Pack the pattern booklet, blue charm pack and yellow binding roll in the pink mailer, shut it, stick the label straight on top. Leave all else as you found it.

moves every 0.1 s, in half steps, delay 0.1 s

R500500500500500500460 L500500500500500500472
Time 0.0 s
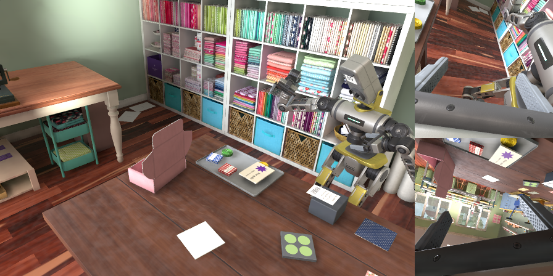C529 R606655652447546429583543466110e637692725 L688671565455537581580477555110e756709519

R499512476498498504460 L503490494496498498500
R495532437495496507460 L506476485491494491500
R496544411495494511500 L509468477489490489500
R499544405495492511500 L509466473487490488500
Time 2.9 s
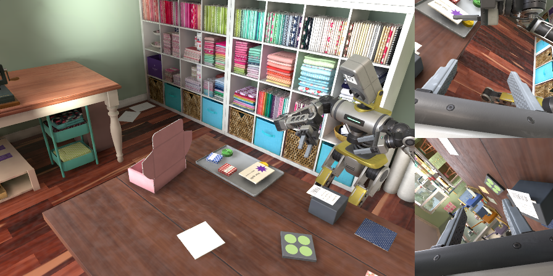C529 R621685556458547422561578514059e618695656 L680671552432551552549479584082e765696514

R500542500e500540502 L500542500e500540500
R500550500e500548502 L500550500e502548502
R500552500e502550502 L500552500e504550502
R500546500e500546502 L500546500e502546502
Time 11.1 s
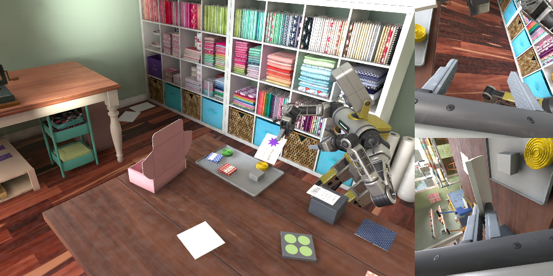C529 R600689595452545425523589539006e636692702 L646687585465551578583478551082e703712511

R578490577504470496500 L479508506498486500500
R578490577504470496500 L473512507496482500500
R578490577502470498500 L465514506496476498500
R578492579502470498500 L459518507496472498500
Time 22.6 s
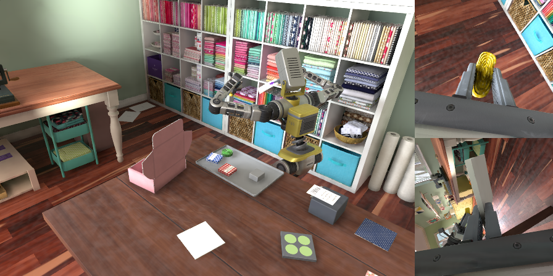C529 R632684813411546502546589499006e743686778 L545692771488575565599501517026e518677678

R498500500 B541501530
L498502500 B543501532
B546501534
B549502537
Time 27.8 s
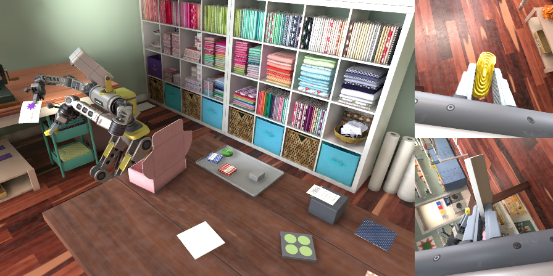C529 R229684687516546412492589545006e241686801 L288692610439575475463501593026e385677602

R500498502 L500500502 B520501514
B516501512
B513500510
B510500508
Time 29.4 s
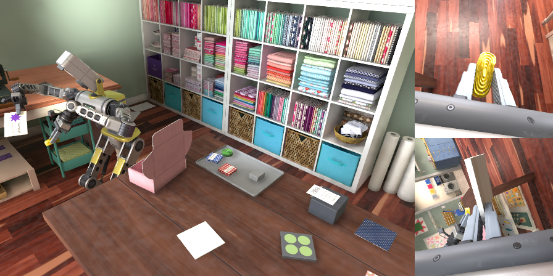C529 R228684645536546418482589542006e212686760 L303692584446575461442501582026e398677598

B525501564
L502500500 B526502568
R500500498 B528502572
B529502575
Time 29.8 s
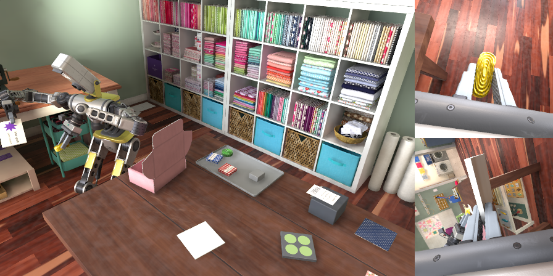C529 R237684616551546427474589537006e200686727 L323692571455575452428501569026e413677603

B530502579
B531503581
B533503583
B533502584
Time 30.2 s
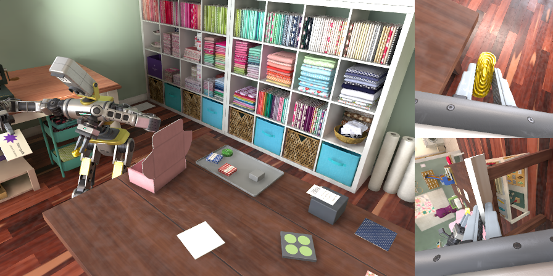C529 R256684584567546441466589530006e193686684 L350692561468575443413501550026e429677612

B533502585
B533503586
L502500500 B533503585
B533502584
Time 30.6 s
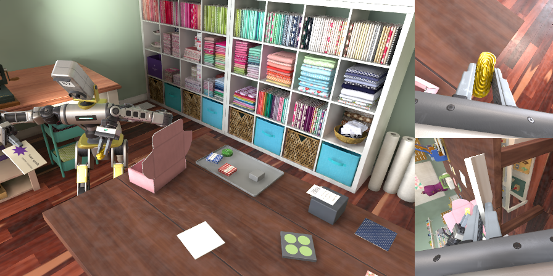C529 R284684555580546460459589520006e198686636 L381692557483575436404501526026e444677627

B532502583
B531502581
B530503578
B529502575
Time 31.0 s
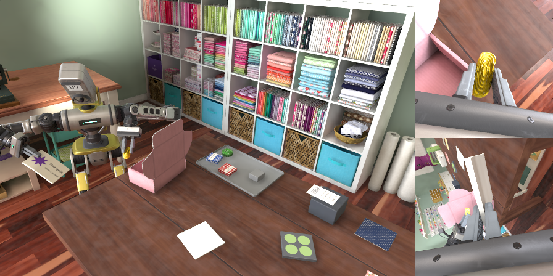C529 R317684536587546481455589510006e214686593 L410692561499575434400501502026e455677645

B528502571
B526502567
B524502562
L500500500 B522501558
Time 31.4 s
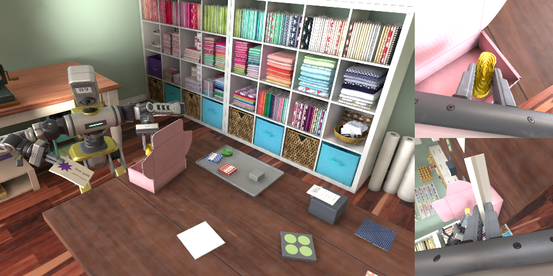C529 R348684526589546499454589500006e236686559 L434692570513575435402501481026e460677662

B520500552
B518500547
L498500500 B516501540
B514501534
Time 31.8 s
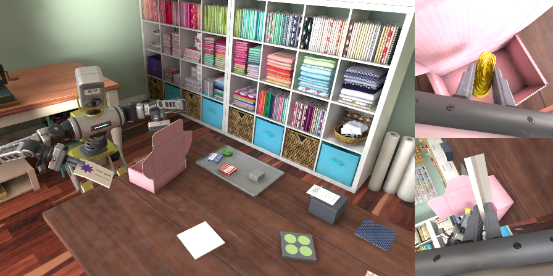C529 R371684522588546513455589493006e257686537 L450692579523575438406501466026e462677675

R498500500 B511500528
B508500521
B505500514
R498498500 L500500498 B503500507
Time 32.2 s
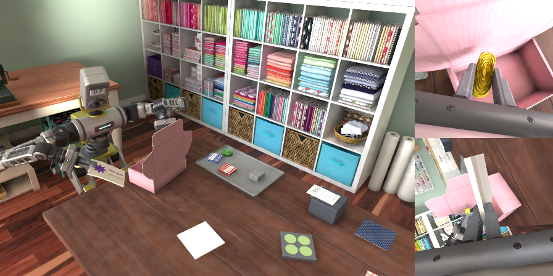C529 R383684522587546519456589490006e269686527 L457692585527575440409501459026e462677682

hold
hold
hold
hold
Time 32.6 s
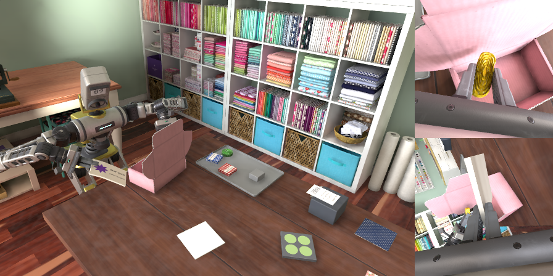C529 R384684522587545520456589490006e271686526 L458692585528575440409501459026e462677682

L497502494500502500500
L474514465504512500500
L451528432510522503500
L441536415512526503500
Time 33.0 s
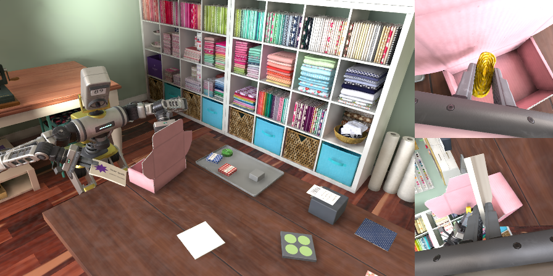C529 R384684522587546520456589490006e271686526 L454694580524577440407501464026e462677679

L441538419510524503500
L450540430508522503500
L458544441506520503500
L469550456506514503500
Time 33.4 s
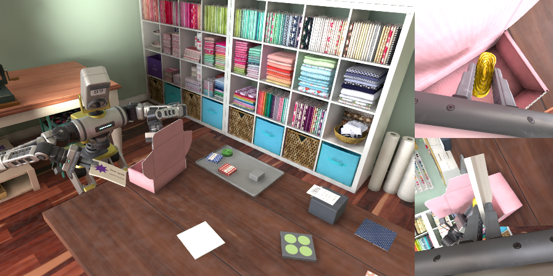C529 R384684522587546520456589490006e271686526 L443702563512581443402501481026e463678660

L477554469504510502500
L488558483e499524490
L495562493500502500500e502524502
L498564500
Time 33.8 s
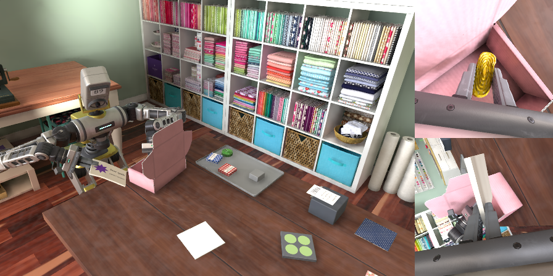C529 R384684522587546520456589490006e271686526 L439714557507583445401500487026e462683653

L500566500
L502566500
L500560500
L500538502
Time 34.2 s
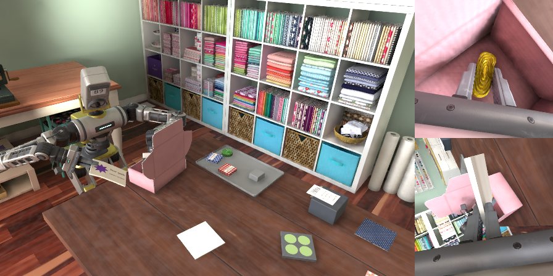C529 R384684522587546520456589490006e271686526 L439729557507583445401500487026e462690654

hold
hold
hold
L500502500500500500540
hold
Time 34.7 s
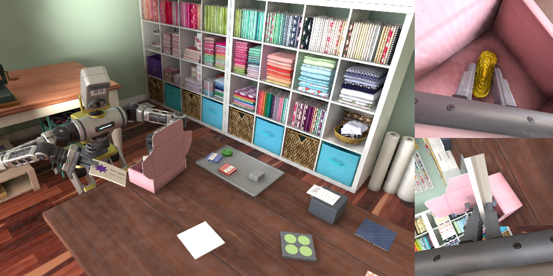C529 R384684522587545520456589490006e271686526 L439732557507583444401500487026e462692655

hold
hold
hold
hold
L500452498500500500522
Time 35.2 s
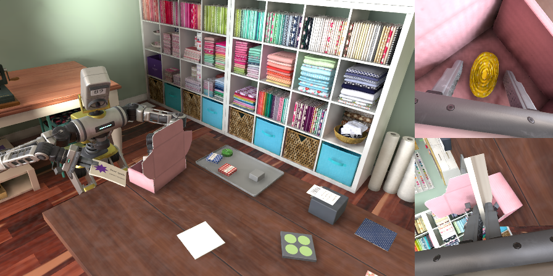C529 R384684522587546520456589490006e271686526 L439732557507583444401500487066e462692655

L500408500
L502392504
L507404513e501446508
L517422526498498500500e505460529
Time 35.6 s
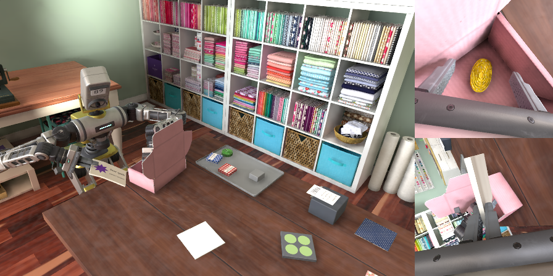C529 R384684522587545520456589490006e271686526 L439717558507583444401500487088e462685654

L529442544496496500500
L541464563494494499500
L552482578492494499500
L557494587490494497500
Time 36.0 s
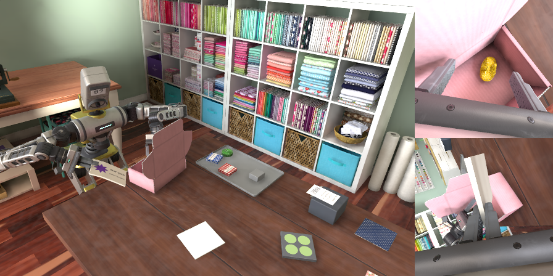C529 R384684522587545520456589490006e271686526 L444703567509581442401500485088e463680664

L558498591490492497500
L558500591492492499500
L560500591492492499500
L560500591490492497500
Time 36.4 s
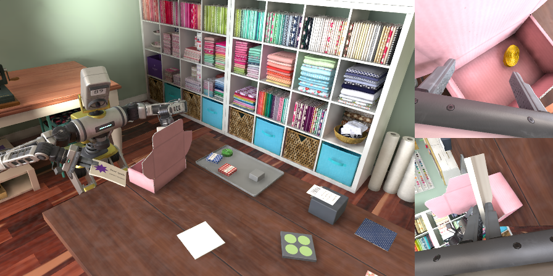C529 R384684522587545520456589490006e271686526 L457702586514577437402500480088e461683688

L558498591490492497500
L558498589492492499500
L561500587494492499500
L560500577496490502500
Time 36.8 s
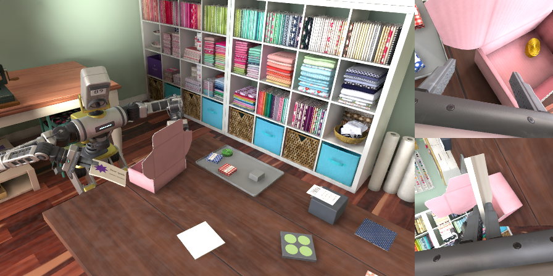C529 R384684522587545520456589490006e271686526 L469702606519572433404500474088e451685711

L557500563498488502500
L555502547504484504500
L552502534507482509500
L550504518511478511500
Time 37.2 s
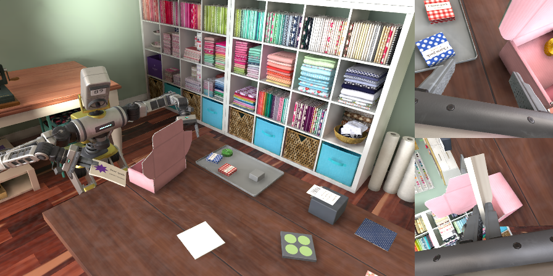C529 R384684522587545520456589490006e271686526 L482702620524571434406499465088e443684721

L550504506515476512500
L547504493519474514500
Re500502500 L546504485520472516500e546494435
L546504483520472516500
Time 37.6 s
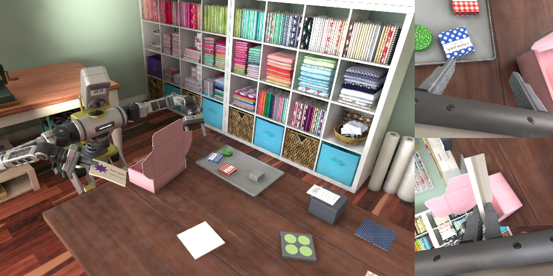C529 R384684522587546520456589490006e271686526 L492703622526580446414494449088e449684713

L544502483520472516500
L544506483520472516500
L544504483520474516500
L544504485520474516500
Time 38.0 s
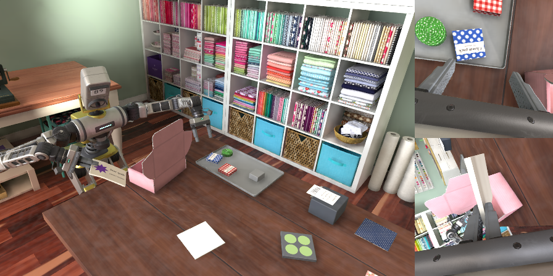C529 R384684522587546520456589490006e271686526 L502704618525590464427492432088e458682697

L544504485520472516500
L542504483521472514500
L540506484521474514500
L529524489517478512500
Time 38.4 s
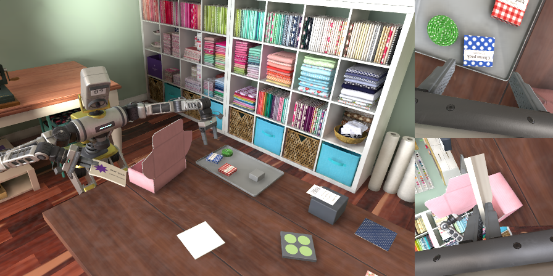C529 R384684522587546520456589490006e271686526 L511705615518597482443496418088e463678679

L517548496511484509500
L502578502506492505500
L493590505
L493562505
